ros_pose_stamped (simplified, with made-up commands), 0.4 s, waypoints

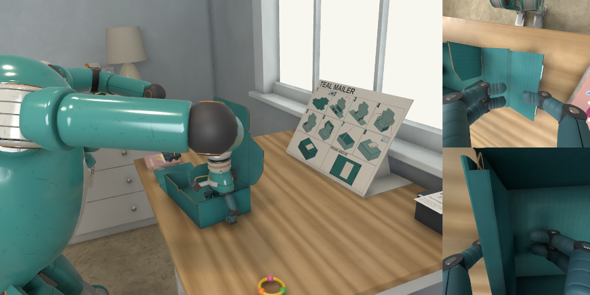R 457 -110 2, 1 1 -100, -14 99 1, 39, tips 0 -29 130, 12 28 130, -12 28 131. L 399 223 59, 6 -34 -94, -14 93 -34, 22, tips 0 17 128, 12 -22 131, -12 -23 131. Base. Camera 180 -933 524, 31 89 -34, 93 -35 -7
right_pose: {position: {x: 0.4569, y: -0.1102, z: 0.0022}, orientation: {x: -0.072, y: 0.997, z: 0.006, w: 0.003}}
right_gripper: {position: 0.0393}
right_thumb: {thumb_x: 0.0000, thumb_y: -0.0286, thumb_z: 0.1296}
right_index: {index_x: 0.0115, index_y: 0.0278, index_z: 0.1305}
right_middle: {middle_x: -0.0115, middle_y: 0.0279, middle_z: 0.1306}
left_pose: {position: {x: 0.3986, y: 0.2230, z: 0.0595}, orientation: {x: -0.074, y: 0.982, z: -0.173, w: 0.015}}
left_gripper: {position: 0.0225}
left_thumb: {thumb_x: 0.0000, thumb_y: 0.0171, thumb_z: 0.1279}
left_index: {index_x: 0.0115, index_y: -0.0224, index_z: 0.1307}
left_middle: {middle_x: -0.0115, middle_y: -0.0226, middle_z: 0.1307}
base: {forward: 0.0000, left: 0.0000, turn_left: 0.000}

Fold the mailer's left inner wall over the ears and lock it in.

right_pose: {position: {x: 0.4561, y: -0.1118, z: -0.0068}, orientation: {x: -0.070, y: 0.998, z: -0.001, w: 0.003}}
right_gripper: {position: 0.0466}
right_thumb: {thumb_x: 0.0000, thumb_y: -0.0287, thumb_z: 0.1295}
right_index: {index_x: 0.0115, index_y: 0.0355, index_z: 0.1354}
right_middle: {middle_x: -0.0115, middle_y: 0.0336, middle_z: 0.1335}
left_pose: {position: {x: 0.3960, y: 0.2497, z: 0.0240}, orientation: {x: -0.075, y: 0.987, z: -0.140, w: 0.014}}
left_gripper: {position: 0.0282}
left_thumb: {thumb_x: 0.0000, thumb_y: 0.0233, thumb_z: 0.1297}
left_index: {index_x: 0.0115, index_y: -0.0225, index_z: 0.1306}
left_middle: {middle_x: -0.0115, middle_y: -0.0227, middle_z: 0.1306}
base: {forward: -0.0002, left: -0.0003, turn_left: 0.000}
